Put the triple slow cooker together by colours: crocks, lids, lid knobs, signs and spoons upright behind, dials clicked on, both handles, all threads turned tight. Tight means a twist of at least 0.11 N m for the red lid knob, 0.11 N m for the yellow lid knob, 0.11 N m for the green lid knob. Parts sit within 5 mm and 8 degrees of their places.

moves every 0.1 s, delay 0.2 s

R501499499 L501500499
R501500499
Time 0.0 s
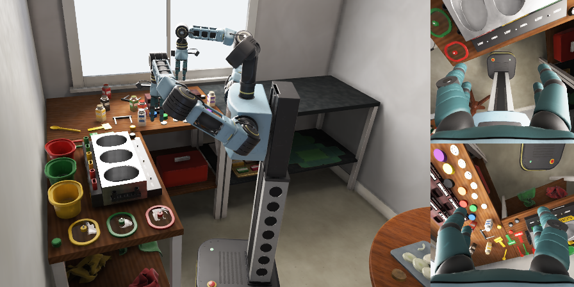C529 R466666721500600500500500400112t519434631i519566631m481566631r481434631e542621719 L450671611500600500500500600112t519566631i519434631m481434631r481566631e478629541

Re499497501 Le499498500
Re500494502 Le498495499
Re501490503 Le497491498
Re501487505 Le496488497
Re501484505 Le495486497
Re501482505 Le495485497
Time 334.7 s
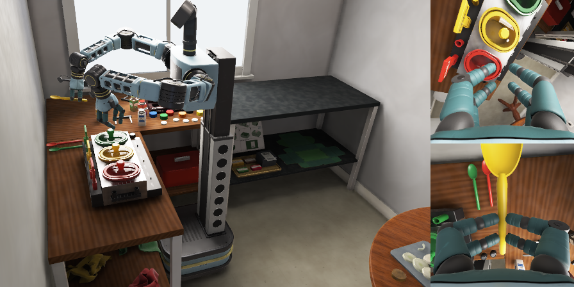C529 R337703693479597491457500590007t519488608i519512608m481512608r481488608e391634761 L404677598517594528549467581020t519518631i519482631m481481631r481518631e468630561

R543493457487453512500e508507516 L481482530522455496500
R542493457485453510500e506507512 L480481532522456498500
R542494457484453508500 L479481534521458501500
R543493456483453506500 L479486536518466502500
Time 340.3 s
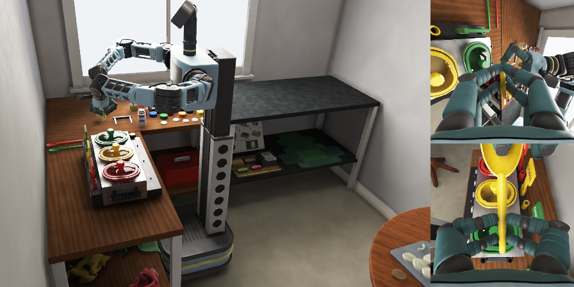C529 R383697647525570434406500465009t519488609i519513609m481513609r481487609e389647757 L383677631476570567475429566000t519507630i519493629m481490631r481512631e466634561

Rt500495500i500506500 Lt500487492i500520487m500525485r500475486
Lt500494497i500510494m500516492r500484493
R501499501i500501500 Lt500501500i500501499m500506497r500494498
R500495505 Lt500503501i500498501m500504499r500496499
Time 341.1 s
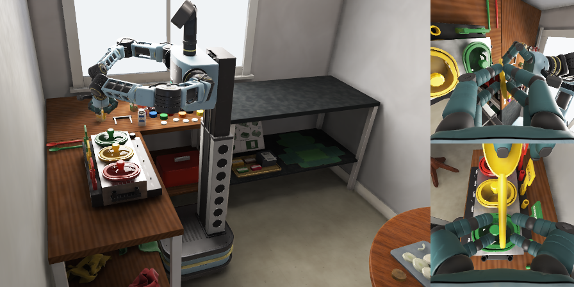C529 R382694649525571434406500465024t519480609i519520609m481520609r481480609e390646759 L383677631476570567475429566000t519508630i519493629m481490631r481512631e466634561

R496483516 Lt500479486i500530477m500536474r500464474
R498490510 Lt500486492i500522486m500529482r500471483
Lt500492496i500513493m500520489r500480489
Lt500499499i500503498m500511495r500489495
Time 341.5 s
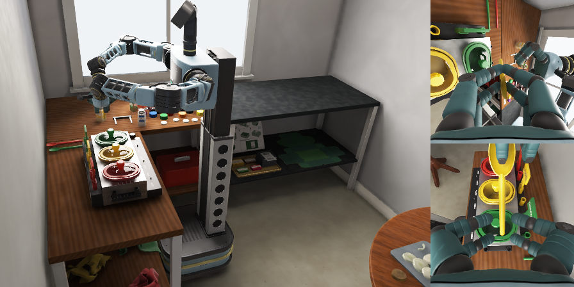C529 R380688655525570434406500465024t519480609i519520609m481520609r481480609e392644763 L383677631476570567475429566000t519505628i519496627m481492630r481510630e466634561

Lt500504502i500495502m500504499r500496499
hold
Lt500503501
Lt500497498i500505497m500511495r500489495
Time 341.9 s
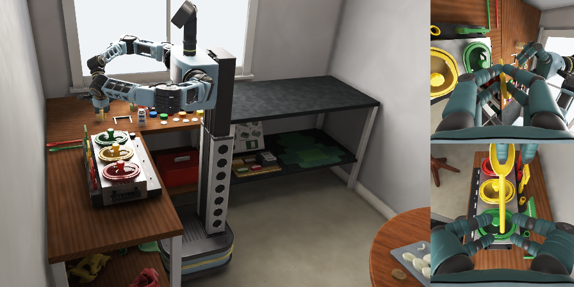C529 R380688655525571434406500465024t519480609i519520609m481520609r481480609e392643764 L383677631476570567475429566000t519509629i519493629m481490631r481512631e466634561

R501499500 Lt500486492i500520488m500524486r500475486
Lt500478487i500531478m500535475r500464475
R501498500 Lt500482490i500525483m500532478r500467478
Lt500489495i500517490m500524486r500475486
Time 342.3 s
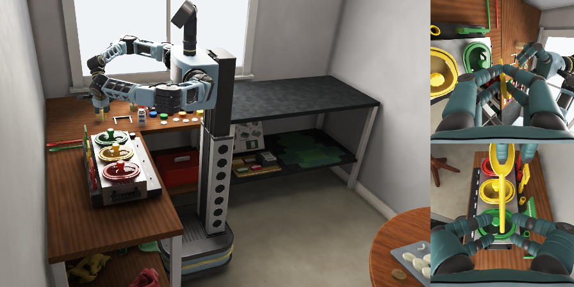C529 R380688655525571434406500465024t519480609i519520609m481520609r481480609e392643764 L383677631476570567475429566000t519506627i519496627m481492630r481511630e466634561

Lt500496498i500507496m500516492r500484492
Lt500502502i500498502m500506498r500494498
Lt500504502i500495502m500504499r500496499
hold
Lr500495498
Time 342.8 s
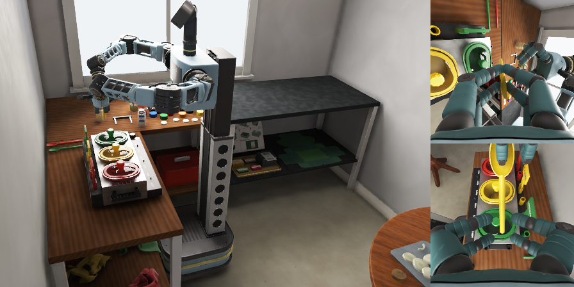C529 R380688655525571434406500465024t519480609i519520609m481520609r481480609e392643764 L383677631476570567475429566000t519508629i519494628m481491631r481512631e466634561

Lt500490495i500514493m500519490r500480490
Lt500481489i500527482m500531479r500468480
Lt500478487i500531478m500535474r500464475
Lt500486492i500521486m500528482r500471482
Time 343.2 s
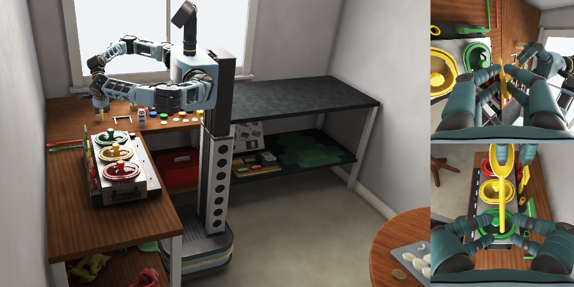C529 R380688655525571434406500465024t519480609i519520609m481520609r481480609e392643764 L383677631476570567475429566000t519507628i519495627m481491631r481511631e466634561

R501500502501500500500 L500499500500502500500t500492496i500512493m500520489r500479489
R500499508502500501500 L498498498498506500500t500499500i500503499m500511495r500489495
R499499517504500501500 L495497496495511499500t500504502i500495503m500503499r500496499
R497498528507500503500 L492496493491518498500t500504502i500495502
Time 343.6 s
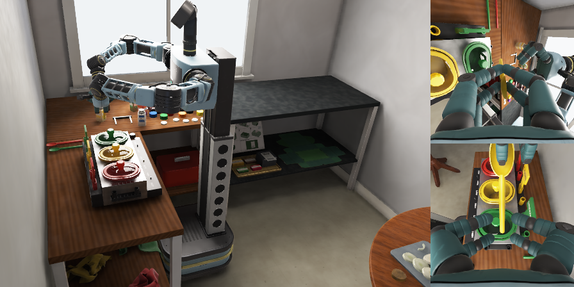C529 R380688655525571434406500465024t519480609i519520609m481520609r481480609e392643764 L383677631476570567476429566000t519506628i519496627m481492630r481511631e466634561

R495498538512500504500 L490495492487526498500
R493498549517500506500 L489494492484533499500t500494497i500509495m500515493r500484493
R492498556522500507500 L488493492482538501500t500483491i500524486m500528483r500471483e456487542
R492497561526500508500 L489493492481540503500t500477486i500531477m500536474r500464474
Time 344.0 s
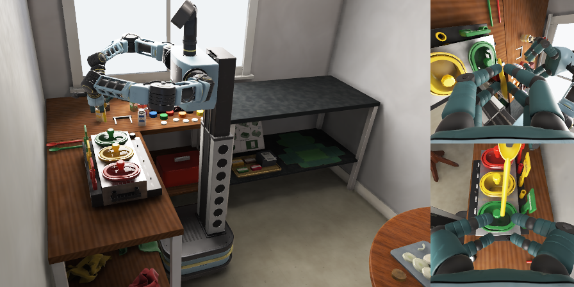C529 R378687664522577440406500465024t519480609i519520609m481520609r481480609e395641769 L381676628492577563490436576002t519510630i519491629m481491631r481512631e455633567

R492497563529500509500e511482511 L490493493480541506500t500484491i500522485m500530480r500469480
R492496564530500509500 L491493493480542508500t500491496i500513492m500522488r500478488
R492497563530500509500 L491494492481542510500t500497499i500504498m500513494r500487494
R493497559527500508500 L491494491482542512500t500504502i500495503m500504499r500496499
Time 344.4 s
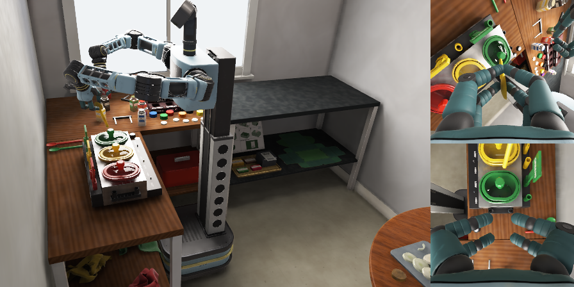C529 R374687684513592463406500465024t519480609i519520609m481520609r481480609e399637774 L377674625514589544527454584000t519506628i519496627m481492630r481510631e443629580

R493497553523500507500 L491494491484542513500
R494498546518500505500 L490493490486542515500
R495498538514500504500 L490495488488539515500t500494497i500509495m500515492r500484492
R497499529510500503500 L489498487491533514500t500483491i500523485m500528483r500471483
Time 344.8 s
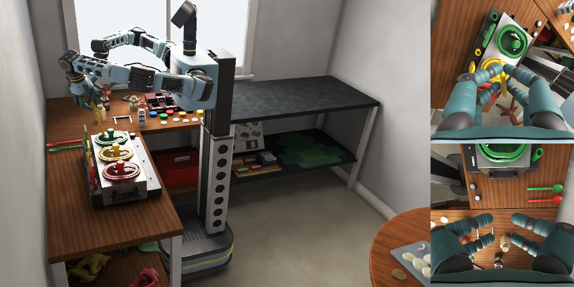C529 R370687703504599489406500465024t519480609i519520609m481520609r481480609e403635778 L374673622517597518569475568001t519509630i519492629m481491631r481512631e438625589

R499499519507500502500 L489503487494524511500t500477486i500531477m500536474r500464474
R500499510 L492509489t500484491i500523485m500530480r500469481
L495511493498506503500t500491496i500514492m500522488r500478488
L499508496499502501500t500498499i500505498m500513494r500487494
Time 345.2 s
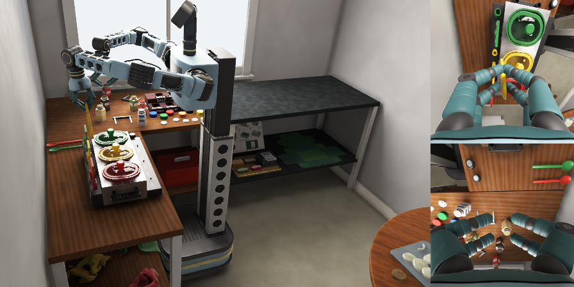C529 R368686712500600499406500465024t519480609i519520609m481520609r481480609e404636780 L370673618507600504591492542000t519506628i519496627m481492631r481510631e438625589

Lt500504502i500495502m500503499r500496499
L502501500t500504502
Lm500504498
Lt500494497i500509496m500515493r500484493
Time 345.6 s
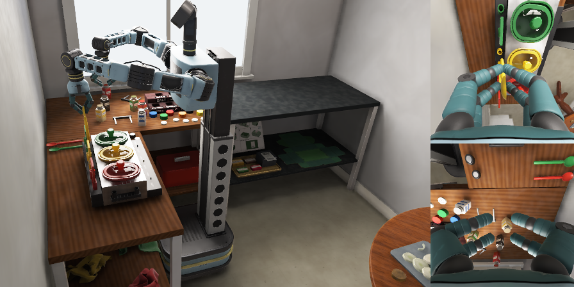C529 R368686713500600500406500465024t519480609i519520609m481520609r481480609e404636780 L369675616506600502592494539000t519508629i519495628m481491631r481511631e438625588

Lt500483491i500523486m500528483r500471483
Lt500477486i500531478m500536474r500464474
Lt500484491i500522485m500530480r500470481
R501499499 Lt500491495i500514492m500522487r500478488
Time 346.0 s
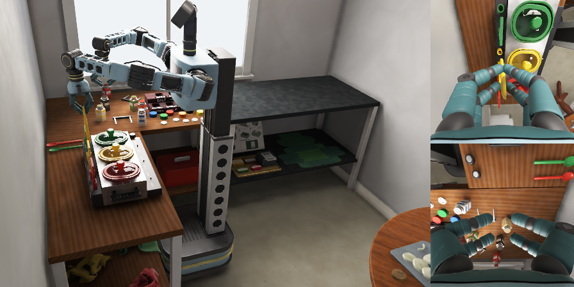C529 R368686713500600500406500465024t519480609i519520609m481520609r481480609e404636780 L369675616506600502592494539000t519506628i519496627m481491631r481510631e438625588

Lt500498499i500504498m500513494r500487494
Lt500504502i500495502m500504499r500497499
Li500495502
Lm500504498
Lt500494497i500508496m500515493r500485493
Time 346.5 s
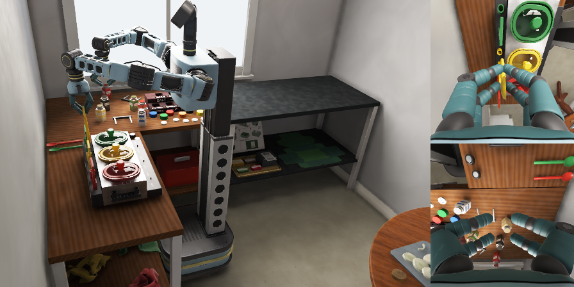C529 R368686713500600500406500465024t519480609i519520609m481520609r481480609e404636780 L369675616506600502592494539000t519509629i519493628m481490631r481512631e438625588

Lt500483491i500523486m500528483r500472484
Lt500478486i500531478m500536474r500464475
Lt500482489i500525482m500533477r500466477
Lt500489494i500517490m500525485r500474485
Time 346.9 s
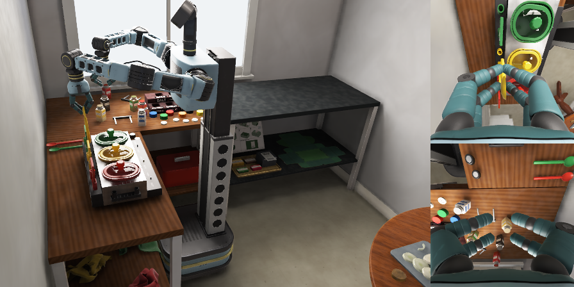C529 R368686713500600500406500465024t519480609i519520609m481520609r481480609e404636780 L369675616506600502592494539000t519506628i519496627m481492631r481511631e438625588

Lt500495498i500508496m500516492r500483492
L501504500500500501500t500502501i500498501m500507497r500492497
L501511502500500502500t500504502i500495502m500503498r500496498e499501500
L500520504499499503500m500504498r500496498
L499527506499499503500t500501501i500498501m500506498r500494498
L499529507499499503500t500490495i500514492m500521489r500479490
L499527505499499503500t500480488i500528481m500532478r500467479
